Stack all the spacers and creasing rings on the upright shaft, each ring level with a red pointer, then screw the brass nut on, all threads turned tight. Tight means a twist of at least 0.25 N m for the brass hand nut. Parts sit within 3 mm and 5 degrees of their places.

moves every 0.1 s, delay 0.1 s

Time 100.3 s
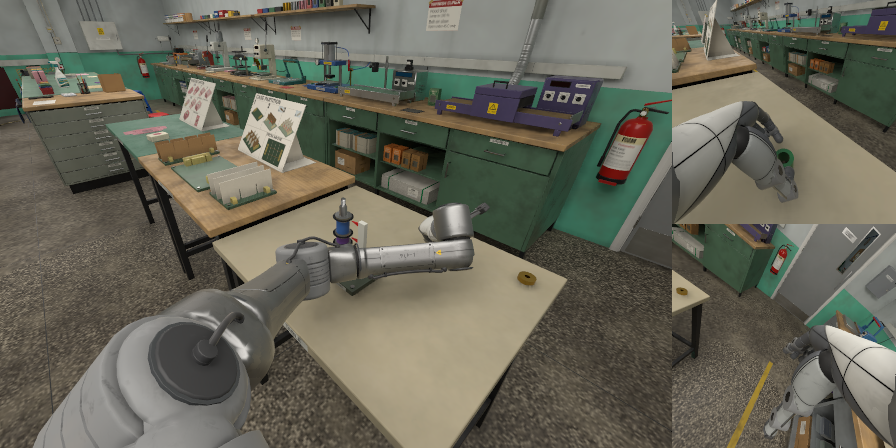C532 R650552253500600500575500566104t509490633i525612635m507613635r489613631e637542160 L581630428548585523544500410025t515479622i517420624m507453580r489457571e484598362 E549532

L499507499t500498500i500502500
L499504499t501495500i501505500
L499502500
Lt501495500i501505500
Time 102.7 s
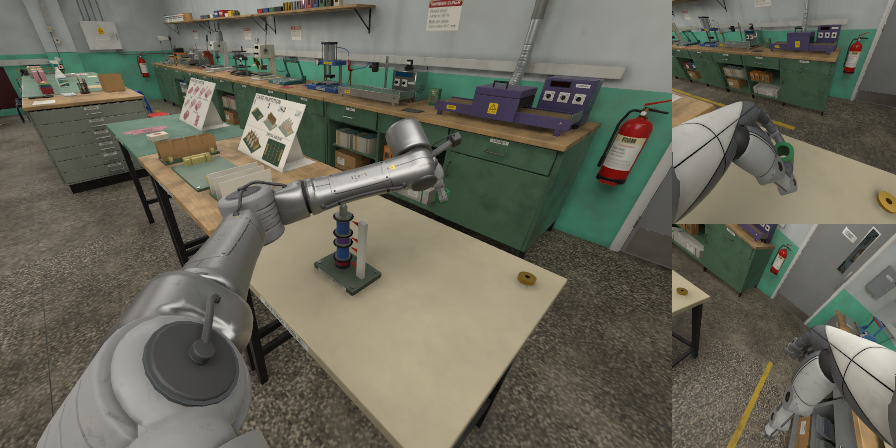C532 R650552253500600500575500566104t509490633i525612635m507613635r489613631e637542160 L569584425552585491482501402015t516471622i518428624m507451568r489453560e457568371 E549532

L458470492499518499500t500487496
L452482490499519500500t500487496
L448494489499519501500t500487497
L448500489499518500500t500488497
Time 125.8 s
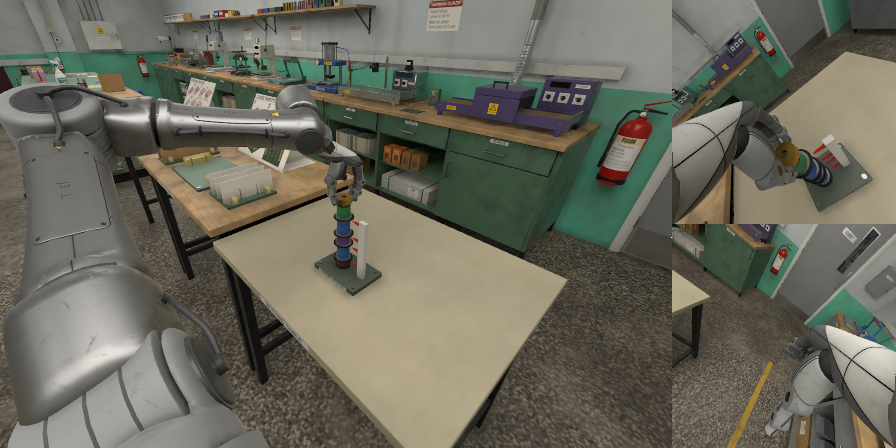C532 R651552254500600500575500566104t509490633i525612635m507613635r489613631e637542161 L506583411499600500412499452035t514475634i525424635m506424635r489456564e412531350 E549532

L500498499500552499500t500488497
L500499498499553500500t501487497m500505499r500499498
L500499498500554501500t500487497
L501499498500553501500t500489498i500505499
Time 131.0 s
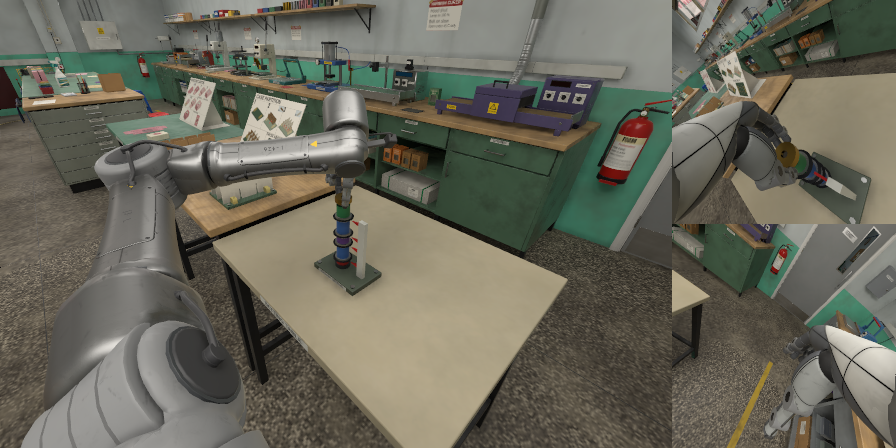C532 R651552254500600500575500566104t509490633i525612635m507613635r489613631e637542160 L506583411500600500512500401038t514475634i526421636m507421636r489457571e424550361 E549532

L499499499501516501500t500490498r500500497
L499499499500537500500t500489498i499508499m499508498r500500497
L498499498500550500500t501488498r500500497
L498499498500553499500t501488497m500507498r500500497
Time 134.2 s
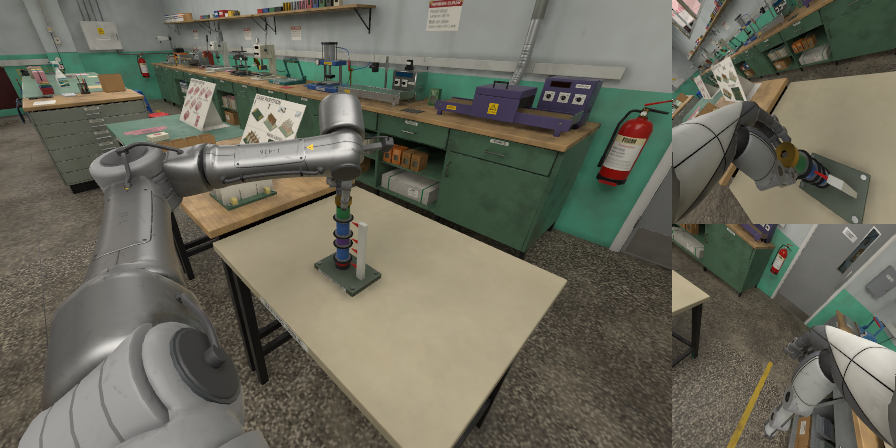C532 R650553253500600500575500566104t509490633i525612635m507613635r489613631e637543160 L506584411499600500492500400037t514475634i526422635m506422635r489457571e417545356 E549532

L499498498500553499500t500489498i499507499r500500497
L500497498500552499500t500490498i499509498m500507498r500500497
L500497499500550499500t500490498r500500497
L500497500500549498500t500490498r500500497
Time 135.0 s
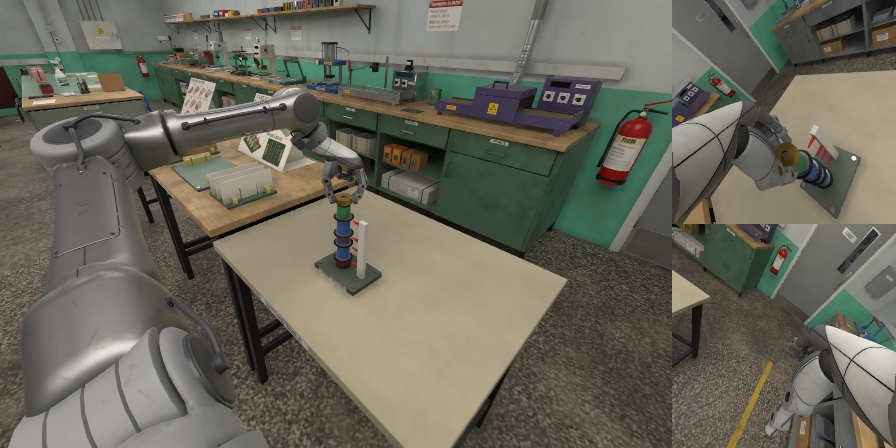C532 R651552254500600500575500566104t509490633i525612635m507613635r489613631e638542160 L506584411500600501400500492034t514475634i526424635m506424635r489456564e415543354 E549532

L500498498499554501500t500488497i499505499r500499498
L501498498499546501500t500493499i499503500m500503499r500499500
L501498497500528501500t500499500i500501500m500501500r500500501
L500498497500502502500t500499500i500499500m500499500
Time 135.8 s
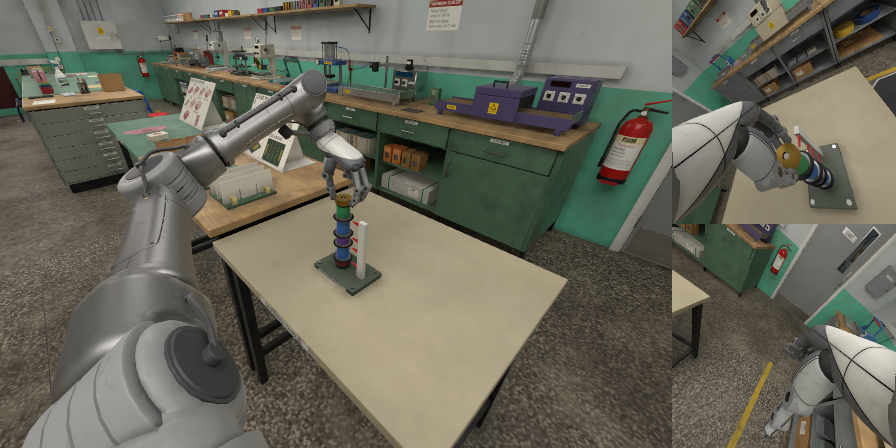C532 R651551253500600500575500566104t509490633i525612635m507613635r489613631e637542160 L506583411500600500404500527039t514478634i526423635m507422635r489455562e420549359 E549532

L500498498501446500500
L500499499501448499500
L501500498501450499500i500499500m500499500r500501504
L501500497501451499500i500499500m500499500r500501506
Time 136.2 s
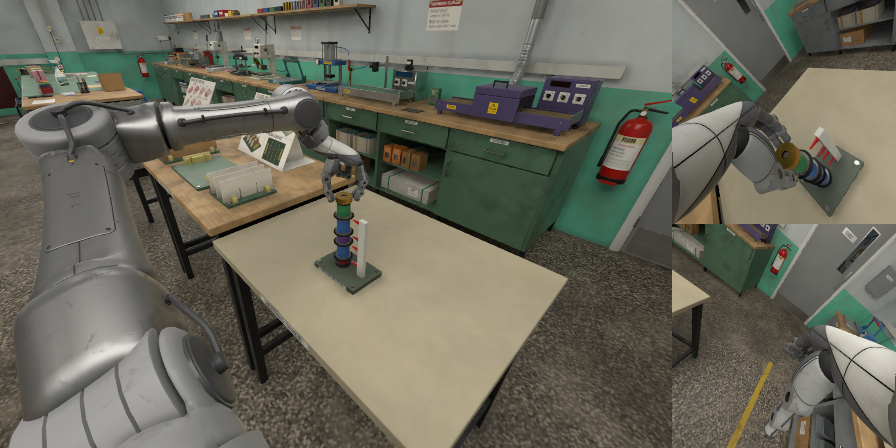C532 R651551254500600500575500566104t509490633i525612635m507613635r489613631e638542161 L506582411499600500409499458044t514480634i526419635m507419635r489455562e412532350 E549532

L500500498501449500500t500501501r500501506
L499499500502446500500t500499501i500501500m500502500r500500506e513550527
L499499501502444500500t501496500i500505500m500505500
L500498499502448500500t501495500r500500502
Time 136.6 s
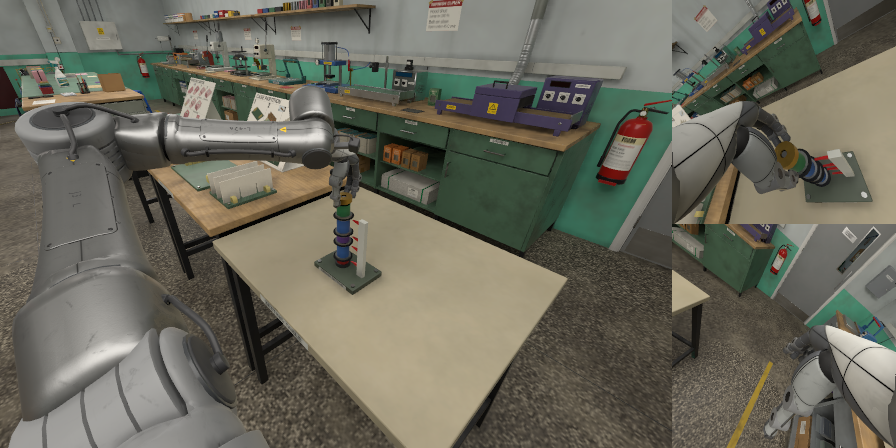C532 R651552254500600500575500566104t509490633i525612635m507613635r489613631e638542161 L506583411499600499462499408046t513480634i526419635m507418635r489456569e414537353 E549532

L501498498502467501500t501495500i500505500m500505500
Li500499500m500501500
Lt500499500i499501500
Lt500495499i499503500m500504499r500500499
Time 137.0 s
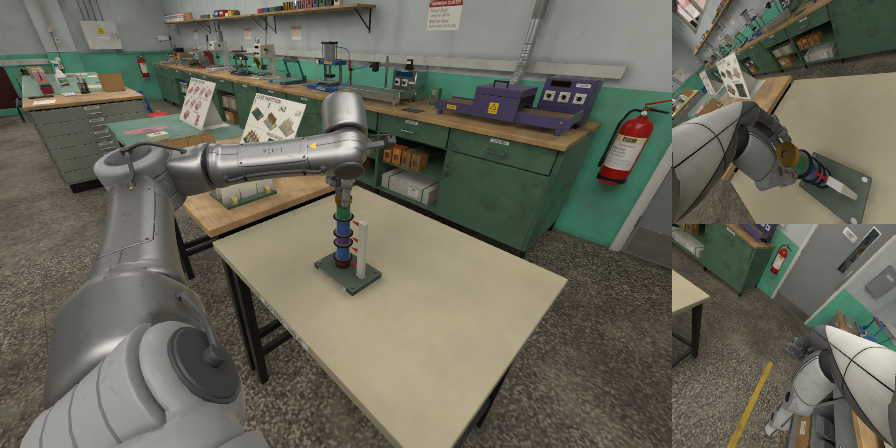C532 R651552254500600500575500566104t509490633i525612635m507613635r489613631e637542160 L506584411500600500511500401037t514476634i526423635m507422636r489456571e423551361 E549532

Lt501490498i499506499m500507498r500500497
Lt501489497i499507498m500508497
L500499499500511500500t501488497i499508498m500509497r500500497
L499499499500532500500t501488498m500508498r500500497
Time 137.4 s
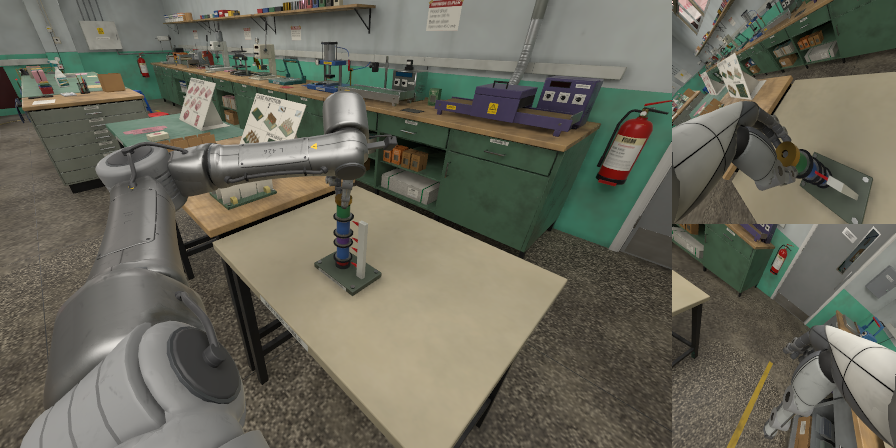C532 R651552254500600500575500566104t509490633i525612635m507613635r489613631e637542160 L506584411499600500509500400035t515474634i525423635m507422635r490456569e422550360 E549532

L498499498499548499500t500492499i500505500m500505499r500500497
L498499498499553499500t500490498m500505499r500500497
L499499498500552499500t500489498i499506499m500507498r500500497
L500499499500550498500t500488498i499508499m500508498r500499497
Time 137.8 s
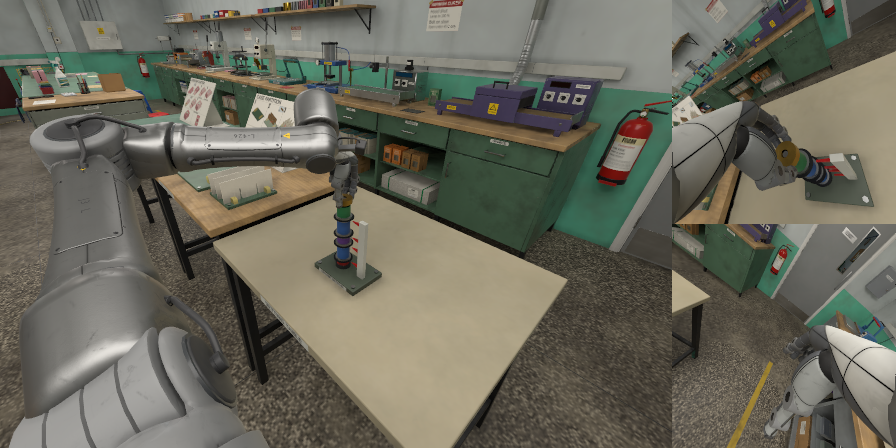C532 R651552254500600500575500566104t509490633i525612635m507613635r489613631e638542160 L506584411499600499452499412035t515474634i526423636m507422636r490456565e413536351 E549532

L500498499500550498500t500489498r500499497e501508504
L499498500500551499500t500488497
L499499499500553499500t501487497i499506498r500499498
L500499499499554499500t501487497
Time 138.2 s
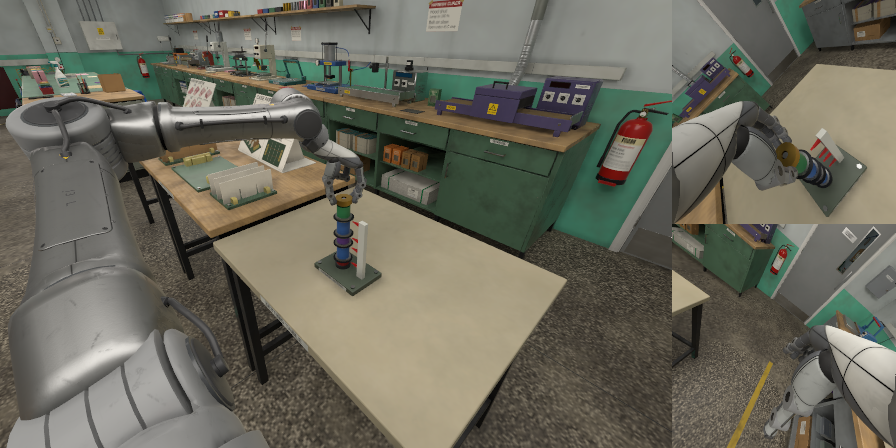C532 R651552254500600500575500566104t509490633i525612635m507613635r489613631e637543161 L506584411499600501405499468035t514475634i526424636m507423635r489455562e412536351 E549532

L500499498499554500500t501487497r499499499
L501499498500554501500t501488497r499499499
L501499498500547501500t500493499i500504500m500504499r500499500
L502498498499531501500t500499500i500501500m500501500r501500500
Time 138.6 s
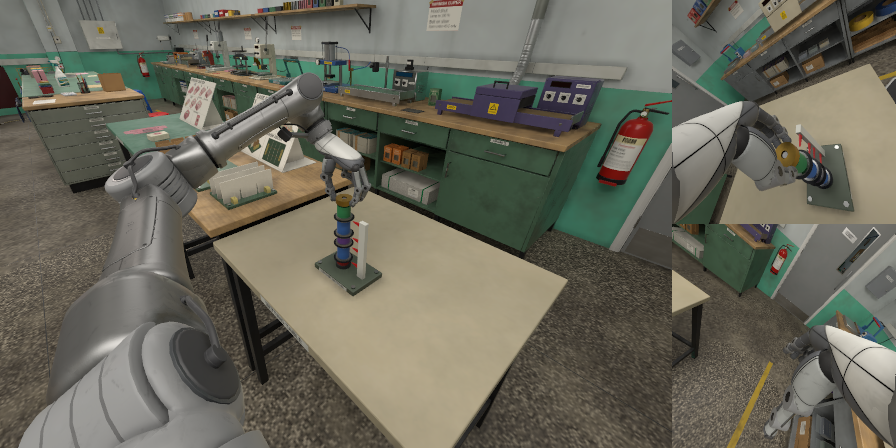C532 R651552254500600500575500566104t509490633i525612635m507613635r489613631e638542160 L506584411501600501411501545035t514475634i526424635m507423636r489454560e429557363 E549532

L502498498499507501500t500499500i500499500m500499500
L501499498500476502500t500499500i500498500m500498500e479492493
L499499498500453502500t500499500
L498498498500445500500i500498500m500498500
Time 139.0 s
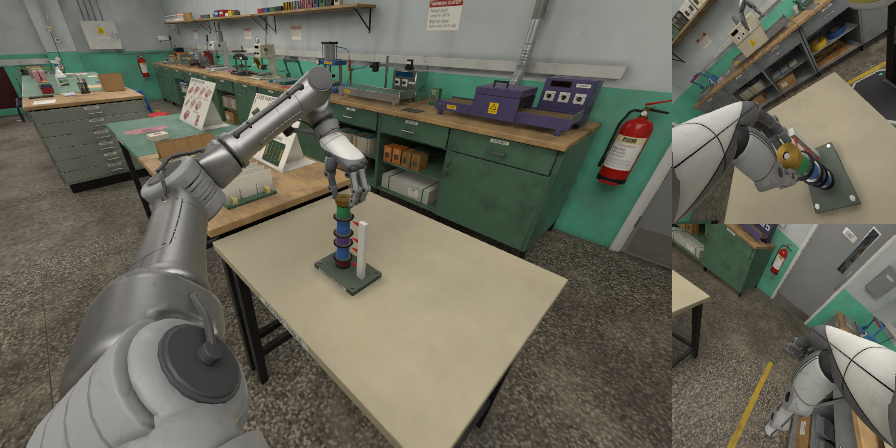C532 R651552253500600500575500566104t509490633i525612635m507613635r489613631e637542160 L506584411500600500416500555039t514478634i526424635m507423636r490454560e433558365 E549532

L498498498501445499500t500502499i500496500m500496500
L500499498501446499500t500503499i500496500m500496500
L501499498501447499500r500501502
L501499498501450499500i500498500r500502505
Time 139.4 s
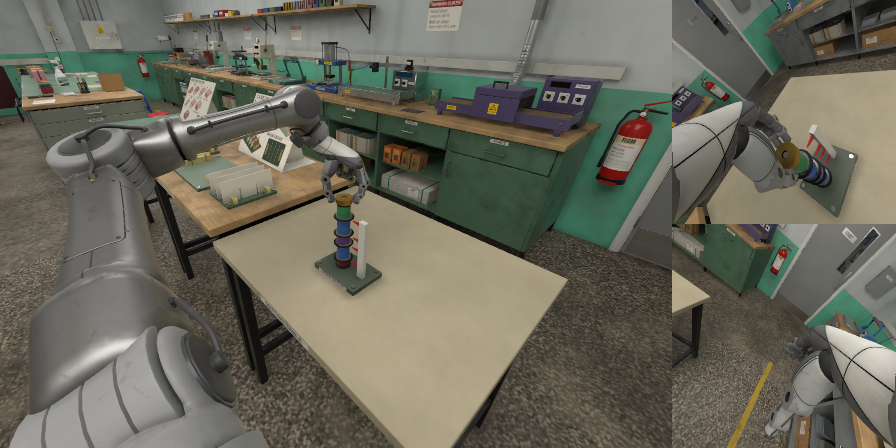C532 R651552254500600500575500566104t509490633i525612635m507613635r489613631e638542160 L506583411499600500403499478044t514479634i526420635m507419636r490454560e414541353 E549532

L501499497501451499500r500501506
L500500498501449499500t500500501r500501506
L499500499501446499500t500499501i500502500m500502500r499501507
L499499500502444500500t501495501i500505500m500505500
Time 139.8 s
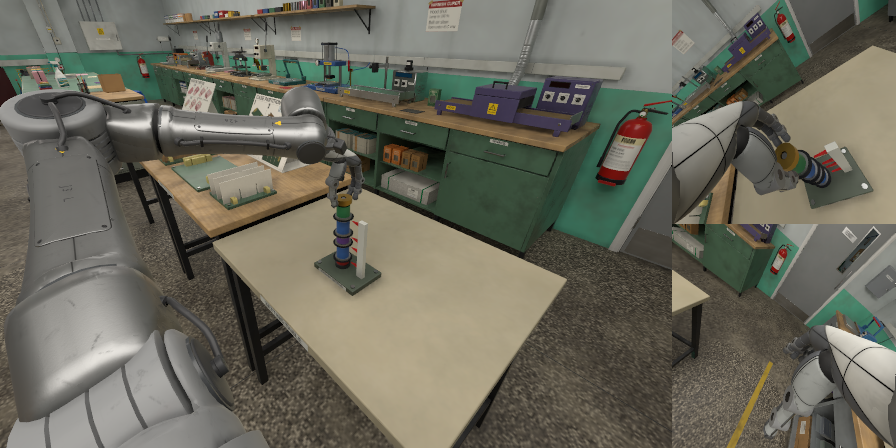C532 R651552254500600500575500566104t509490633i525612635m507613635r489613631e637542161 L506584411499600499443499418047t513481634i526418635m507418636r490456566e412533350 E549532

L500499500502446501500i500505500m500506500r500500503
L502498499501466501500t501495500i500505500m500506500
L501497498501491501500t500499500i500501500m500501500
L499498498501519501500t500495499i499502500m500502499r500500499e484485490
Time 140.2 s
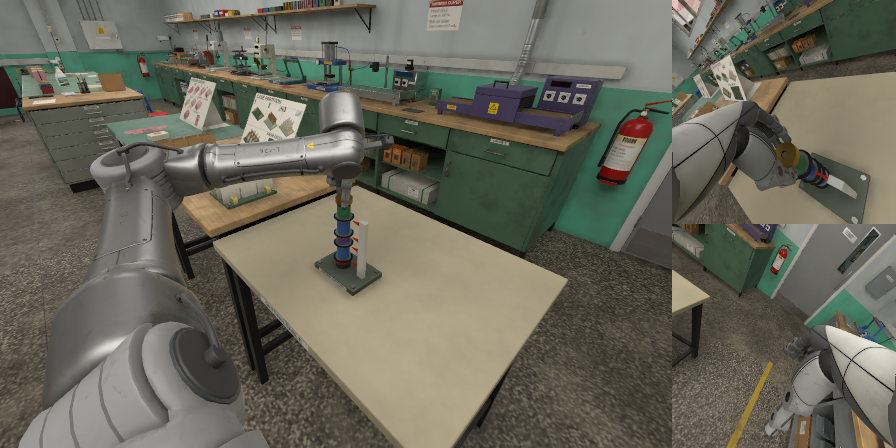C532 R651552254500600500575500566104t509490633i525612635m507613635r489613631e637542160 L506584411501600499509499400038t514477635i526423636m507423636r489456572e423552361 E549532

L498498498501541500500t501490498i499504499m500505498r500500497
L498498498500551500500t501487497i499506499m500507498
L499498498500553500500t501489498r500500497
L500498499500552499500t501488497i499508498m500509497r500500497
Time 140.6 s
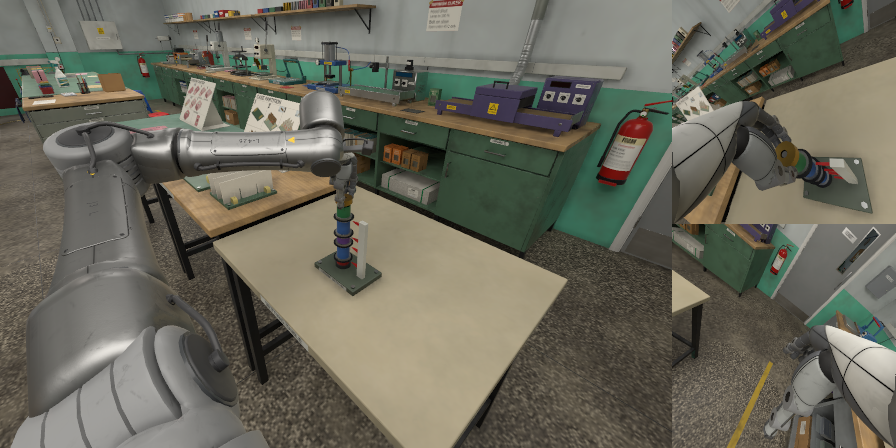C532 R651552254500600500575500566104t509490633i525612635m507613635r489613631e638542160 L506584411499600500461499408035t515474634i525423636m507422636r489456569e414539353 E549532

L500497500500549498500t500489498r500500497
L499497500500549498500t500488498m500508498r500500497
L499497500500551498500t501487497i500505499r500500497
L499497500500552499500t501486497r500499497
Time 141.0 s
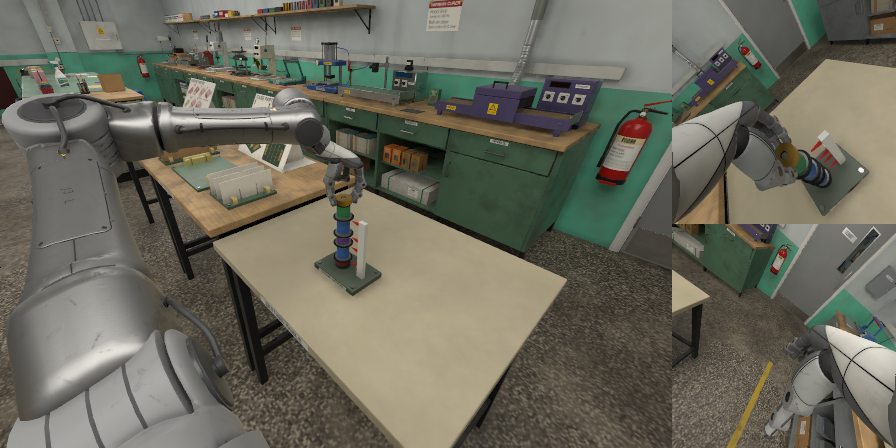C532 R651552254500600500575500566104t509490633i525612635m507613635r489613631e637542161 L506584411499600500409499459035t514476634i525425635m507424635r490456566e412534350 E549532

L500498500499553500500t501486497r500499497
L501498499499554500500t500487497
L501498499500553501500t500488498m500507498r500499498
L502498499500541501500t500495499i500502500m500503499r500499500e549511521
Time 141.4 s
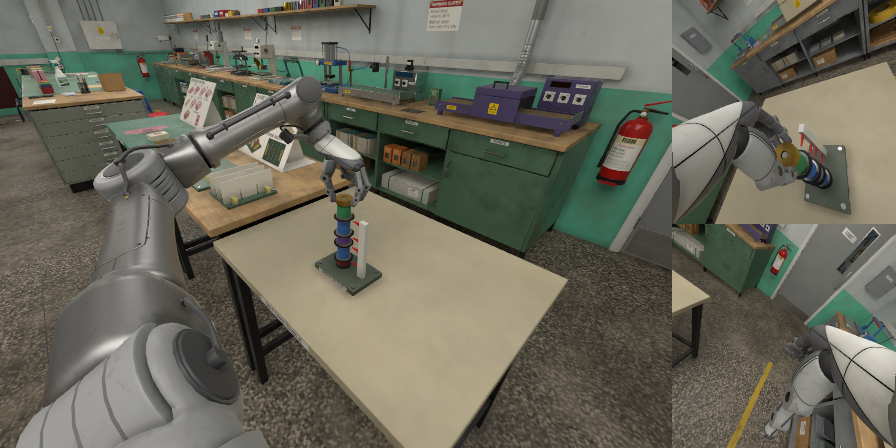C532 R651552254500600500575500566104t509490633i525612635m507613635r489613631e638542160 L506584411501600500406501535035t514475634i526425635m507423636r489455562e426556362 E549532

L502498498500523501500t500501500i500499500m500499500r500500501
L501498498500493501500
L500498499499464501500i500498500m500498500r500501501e466485487
L498498498499449501500t500499500i500498500m500498500
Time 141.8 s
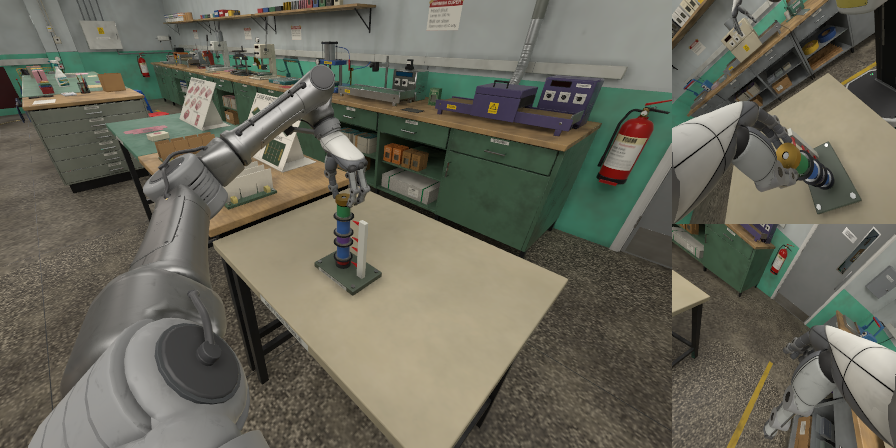C532 R651552253500600500575500566104t509490633i525612635m507613635r489613631e637542160 L506584411501600500422501562038t514478634i526424635m507423636r490455562e435558366 E549532

L498498497500445500500t500500499i500498500m500497500
L500499497501445500500t499503500i500495500m500495500r500500501
L501498498501446499500m500496500r500501505
L501499498501448499500m500498500r500501506
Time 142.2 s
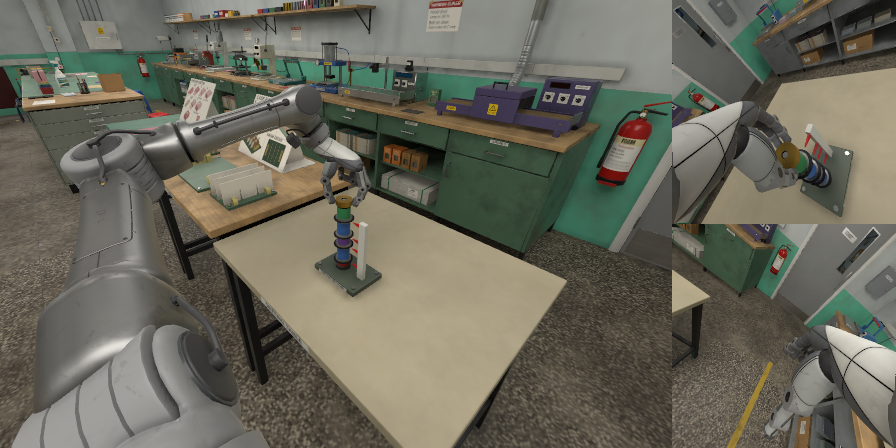C532 R651553254500600500575500566104t509490633i525612635m507613635r489613631e638543160 L506585411499600500401499490042t514478634i526421635m507419636r489456563e416543355 E549532

L500499498501451499500r500501506
L500500498501451499500r500500504
L500500498501448499500
L500499499502445499500t501496500i499503500m500503500
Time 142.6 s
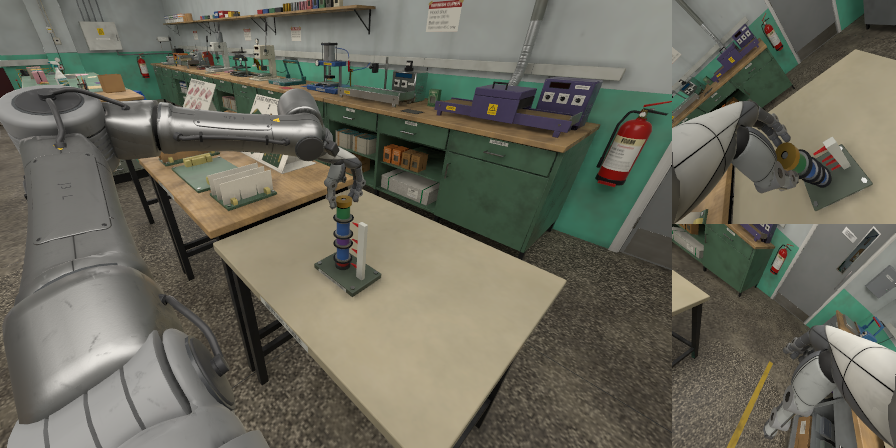C532 R651553254500600500575500566104t509490633i525612635m507613635r489613631e637543161 L506585411499600499434498425047t513481634i526418635m507417636r490457570e412530349 E549532

L500499500502443500500t501494500i499505500m500506500r500500501
L501498500501452501500
L502497498501473501500t501495500i500505500m500506500
Lt500498499i500501500m500501499
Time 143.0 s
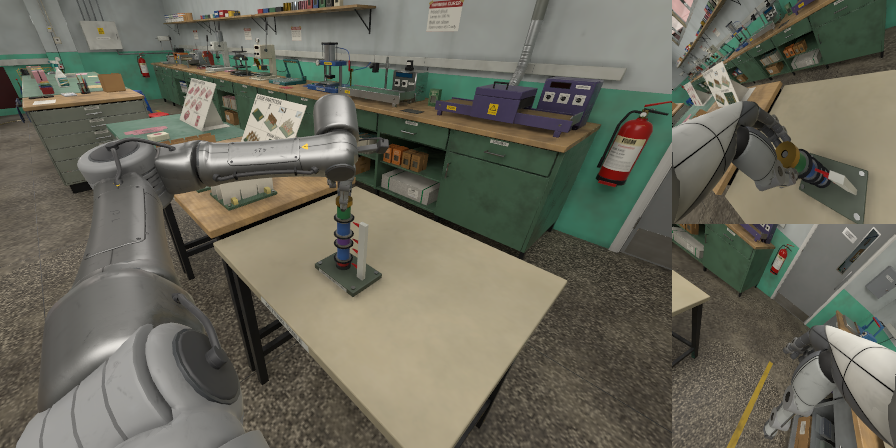C532 R651553254500600500575500566104t509490633i525612635m507613635r489613631e637543160 L506585411501600499505499400038t514477634i525422635m507422636r490457571e422550360 E549532

Lt500493498i500502499m500504498r500500498
Lt501489497i499505499m499507497r500500497
L499499499500508501500t500493499i499504499m499506498r500500497
L499499499500529501500t500494499r500500497
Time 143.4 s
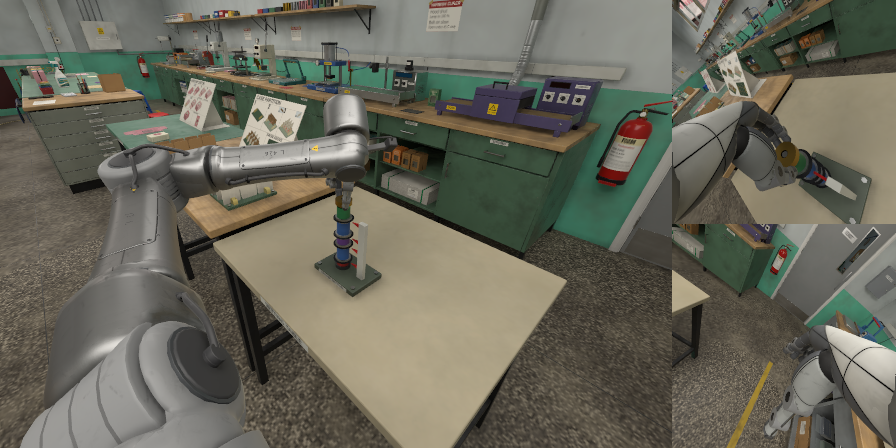C532 R651553253500600500575500566104t509490633i525612635m507613635r489613631e637543160 L507585411500600500512500401036t515474634i526422635m507422635r490457570e424552361 E549532

L499499499500546500500t500494499m500505499r500500497e466460473
L498499498500553499500t500491498i500504499r500500497
L499498498500553499500t500490498r500500497
L500498499500550498500t500490498i500506499m500506498r500499497
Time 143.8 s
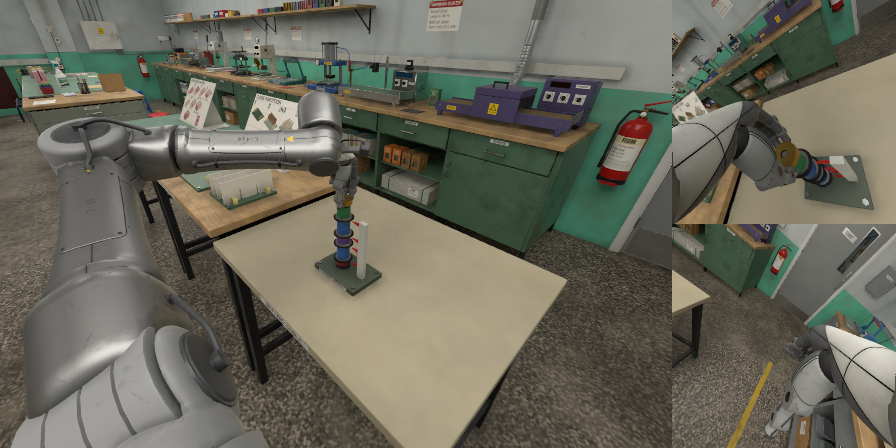C532 R651552254500600500575500566104t509490633i525612635m507613635r489613631e638542160 L506584411498600500456499410035t515474634i525422635m506423635r490457566e413537352 E549532

L500498500500548498500t500490498r500499497
L500498500500547498500t500490498r500499497
L500498500500549499500t500489498m501505499
L500498499500551499500t500488498r499499498
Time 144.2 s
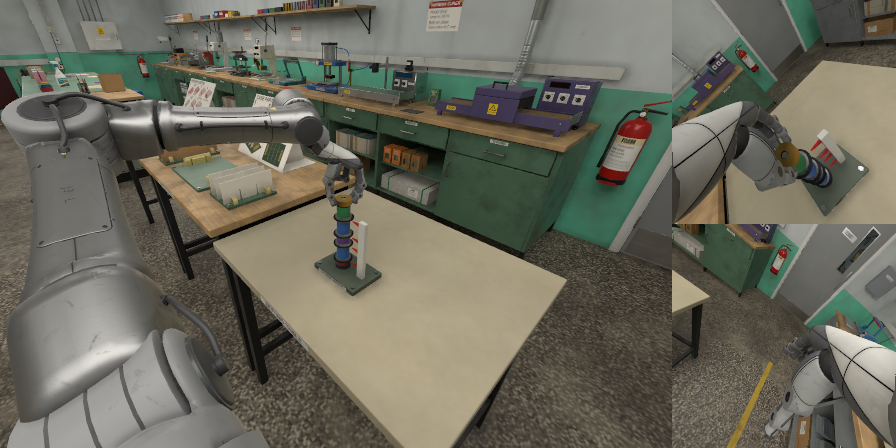C532 R651552254500600500575500566104t509490633i525612635m507613635r489613631e637543161 L506584411499600501408499462035t514475634i526424635m506424635r490455562e412533350 E549532

L500499499499553500500t500488498
L501499499499554500500t500488498r500498499
L502499498499553501500t500491498i499504499
L501498497499540501500t500496499i500502499m500502499r501500500
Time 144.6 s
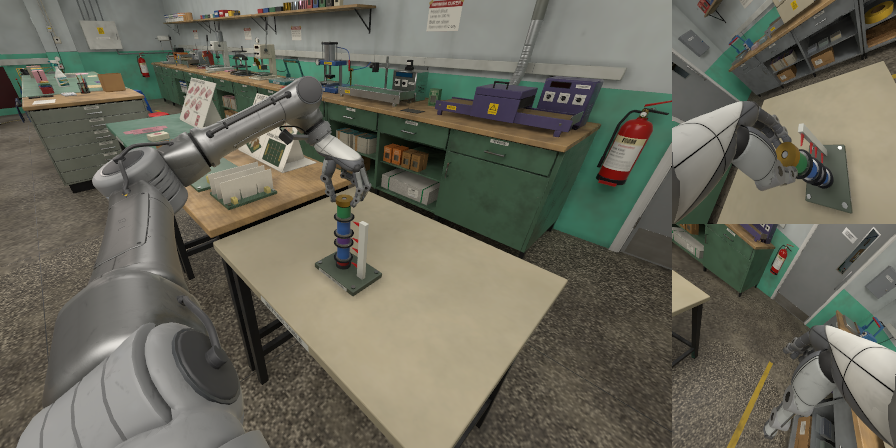C532 R651552254500600500575500566104t509490633i525612635m507613635r489613631e638542160 L506584411502600501411501545035t514475634i526424635m507424635r489454560e432558365 E549532

L501498497499521501500t500500499i500499500m500499500r500501501
L500498497500491501500t500499500e493496497
L499498498500463502500t500499500i500498500m500498500
L498498498500448501500t500499500i500498500m500498500
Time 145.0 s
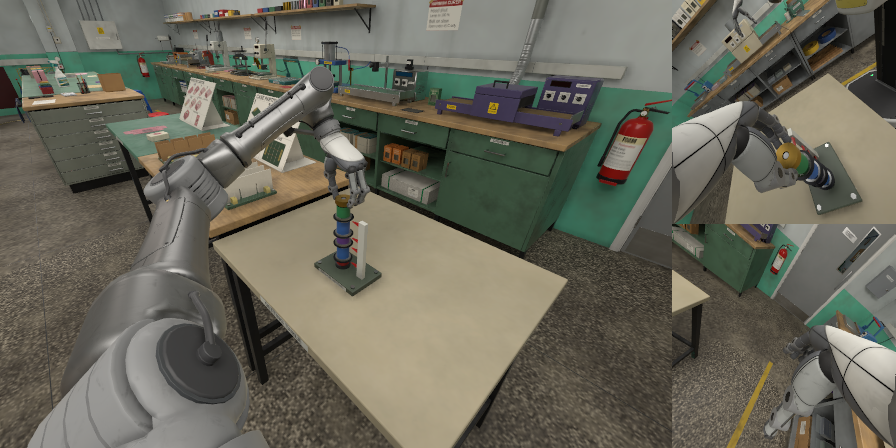C532 R651553253500600500575500566104t509490633i525612635m507613635r489613631e637542160 L506584411502600500422501562038t514478634i526423635m507423635r489454561e434558366 E549532

L499498497500444500500t500501500i500497500m500497500e450461470
L500498498500446499500t500503500i500497500m500496500
L500499498501448499500r500501501
L501500498501449499500r500501504
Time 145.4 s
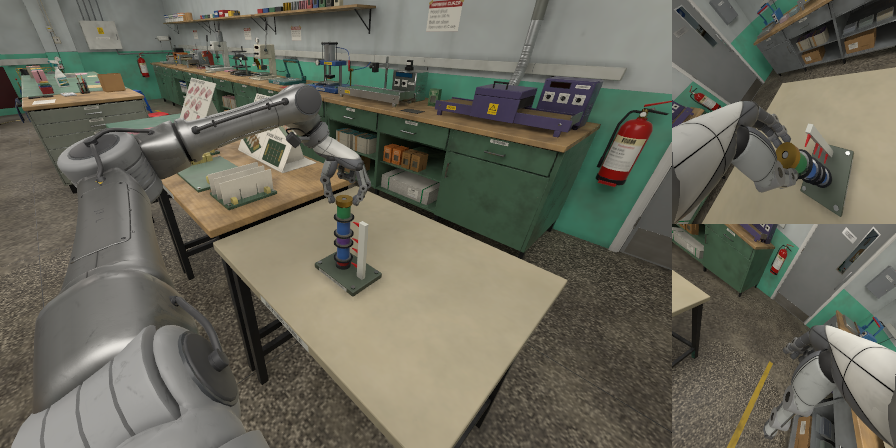C532 R651552254500600500575500566104t509490633i525612635m507613635r489613631e638543160 L506584411499600500401499489042t514478634i526420635m507420635r489454561e415543355 E549532

L501499497501451499500i500499500r500501506
L500500497500451499500i500499501r500501506
L500500498501448499500r500501506
L499499500502445500500t500497500i500502500m500502500r500501505
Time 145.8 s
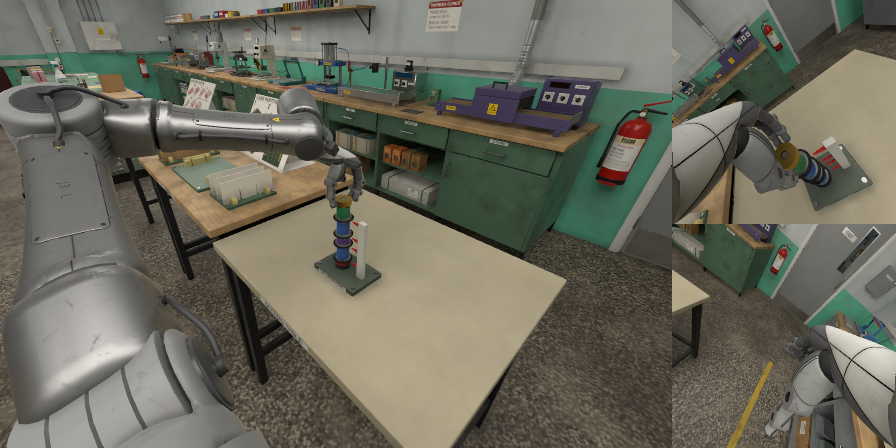C532 R651553254500600500575500566104t509490633i525612635m507613635r489613631e637543161 L506584411499600499433498426045t514480634i526419635m507418635r489456567e412529349 E549532

L500499501502444500500t501495500i500506500m500505500
L501499499502453500500
L502498498501476501500t501496500i500505500m500505500
L500498498501502501500t500499500i499501500m499500500
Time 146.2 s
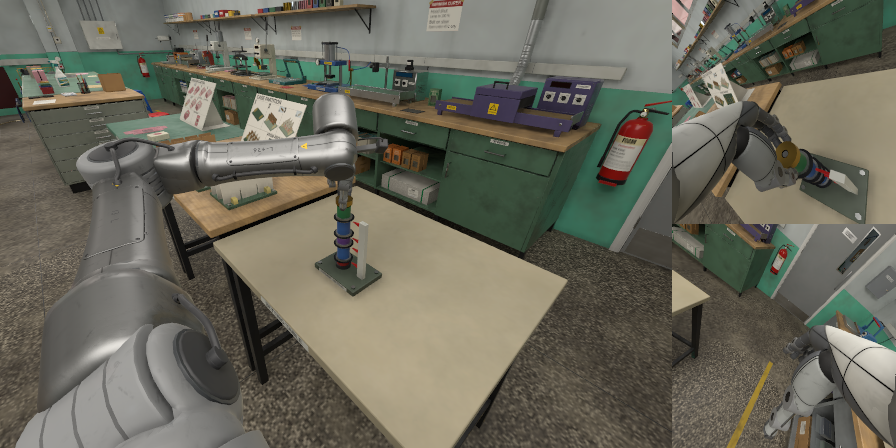C532 R651553254500600500575500566104t509490633i525612635m507613635r489613631e637543160 L506585411501600500503500400038t514477634i526423636m507422635r489457572e421550360 E549532

L498498498501529501500t500495499i499502499m500503499r500500498
L497498498500546500500t501490498i499504499m500505498r500500497e468459473
L498498498500552500500t501488497i499506498m500506498r500500497
L500498498500552499500t500489498i499509499m500506499r500500497
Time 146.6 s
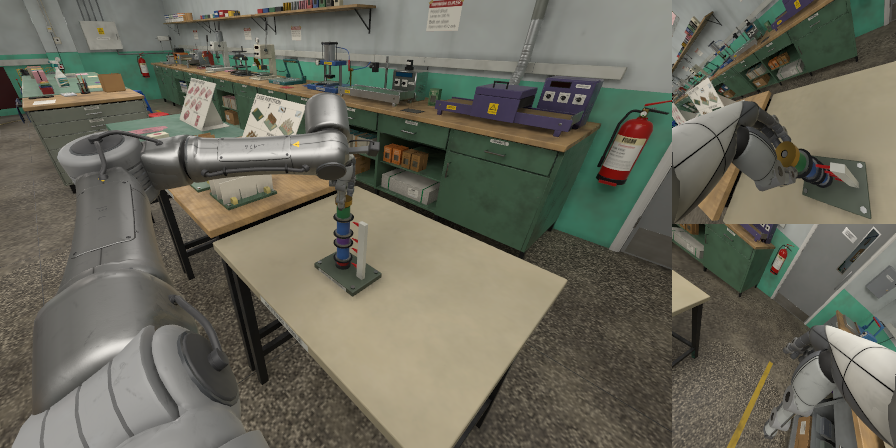C532 R651552253500600500575500566104t509490633i525612635m507613635r489613631e637542160 L506585411499600500471499404036t514474634i526422635m507423635r489457570e415542354 E549532

L501497498500551498500t500491498r500500497
L500497499500549498500t500491498r500500497e501503502
L500498499500548499500t500490498r500500497
L500498499500549499500t500489498i499506498r500499497
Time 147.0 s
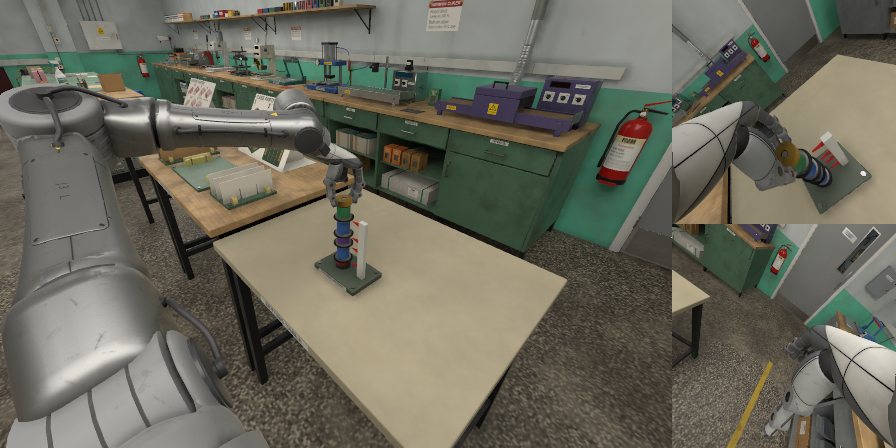C532 R651552254500600500575500566104t509490633i525612635m507613635r489613631e637542160 L506584411499600500413499450034t514474634i526424636m506423635r489457566e412530349 E549532

L499498498500552499500t500488497r500499497
L500498498499553500500t500488497r500499497
L501498498499554501500t500489498m500505498
L501498498500551501500t500492498i500505499m500504498r500499499
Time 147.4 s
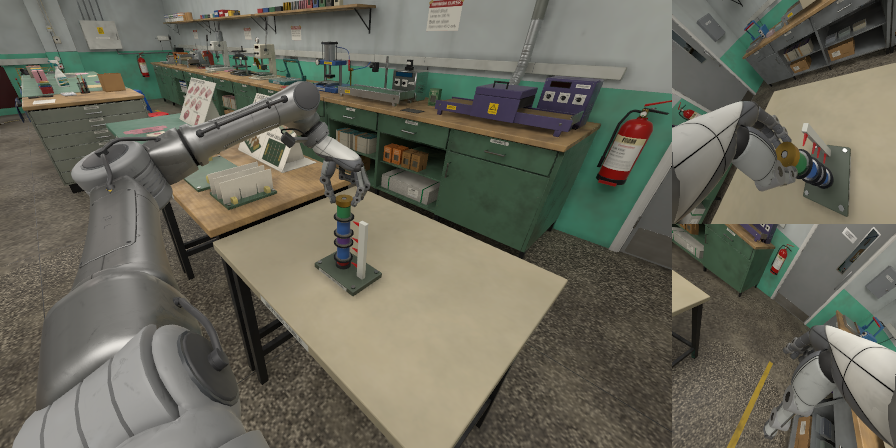C532 R651552254500600500575500566104t509490633i525612635m507613635r489613631e638542160 L506585411501600501405501532035t514475634i525424635m506424635r489456562e427556363 E549532

L501497497500535501500t500497500i500501500m500501500r500500501
Lt500499500i500499500m500499500
L500498498500485502500t500499500e489494495
L499499499500459502500t500499499i500498500m500498500
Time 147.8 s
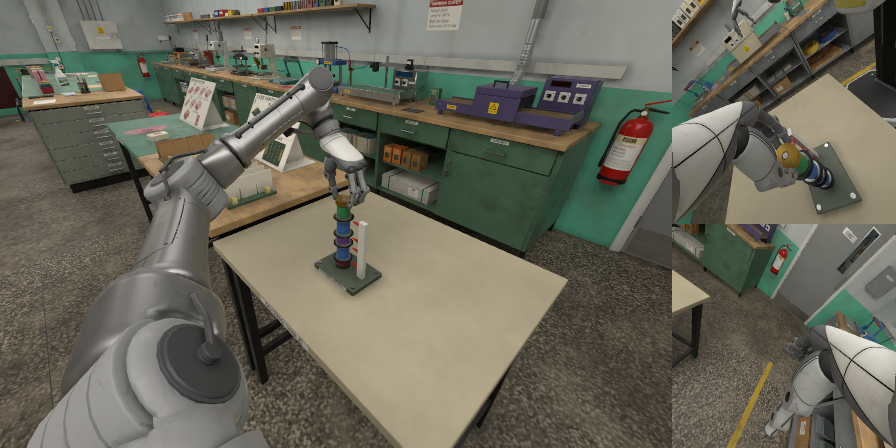C532 R651552253500600500575500566104t509490633i525612635m507613635r489613631e637542160 L506584411502600500426501567037t514477634i526425635m506424635r489455562e437560367 E549532

L498499498500447501500i500498500m500498500
L498498497500444499500t500501499i500496500m500496500
L499498498501445499500t500502500i500496500m500496500e462446468
L500499499501446500500m500496500r500500501
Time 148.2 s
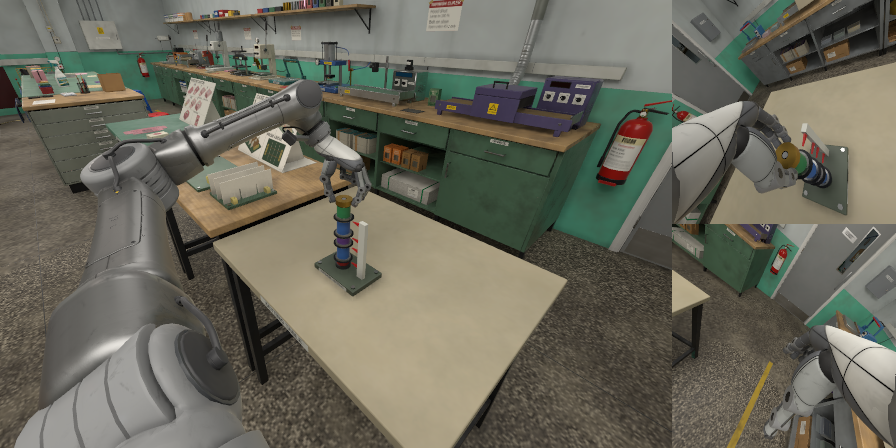C532 R651552253500600500575500566104t509490633i525612635m507613635r489613631e638542160 L506584411499600500400499505040t514477633i526422635m506421635r489456563e418548357 E549532

L501499498501449499500i500498500m500498500r500501504
L501499497501451499500t500501500r500501506
L500500497501450499500r500501506
L499500499501447499500r500500505
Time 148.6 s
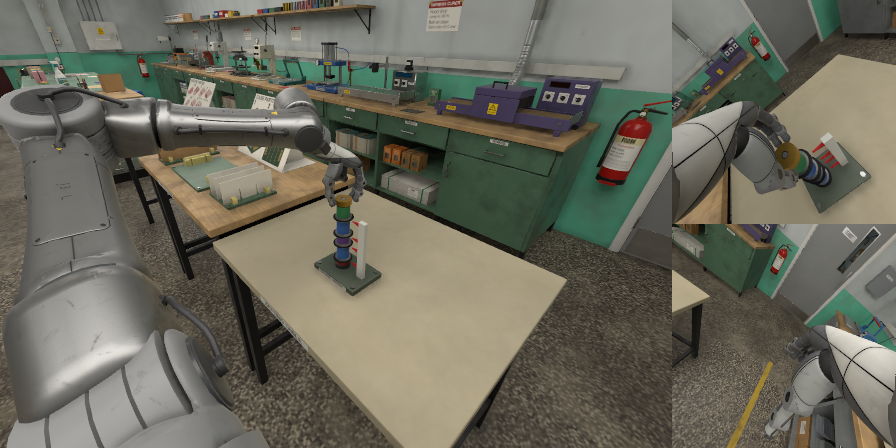C532 R651552254500600500575500566104t509490633i525612635m507613635r489613631e637542161 L506584411498600499424498435045t514479633i526418635m506418635r489457566e412529348 E549532

L499499500502445499500t500497501i500503500m501504500
L500499500502444500500i500504500m501505500
L502498499502458501500t501496500i500504500m500505500
L502497498502480502500t501496500i500504500m500505500
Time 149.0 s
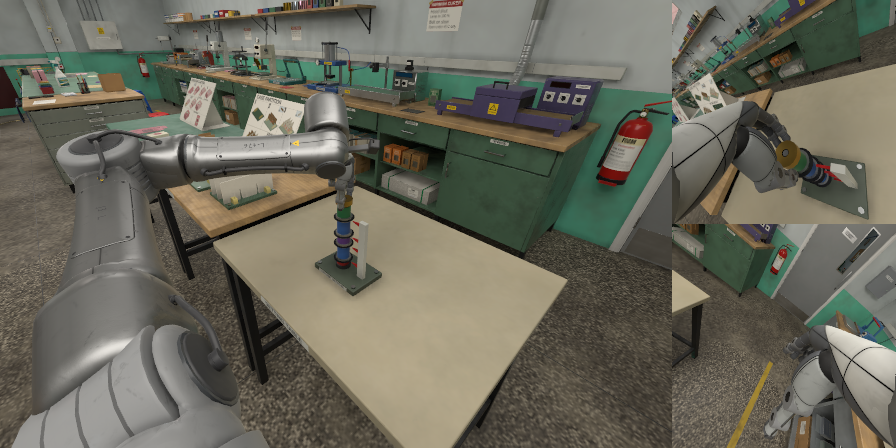C532 R651552254500600500575500566104t509490633i525612635m507613635r489613631e638542160 L506585411501600499501499400040t514477634i526421635m507421635r489457571e422551360 E549532

Lt501496500i500504500m499500500
Lt500498500i499500500m500502499
Lt500494498i499502499m500504498r500500498
L499499499500513500500t501489498i499505499m500507498r500500497
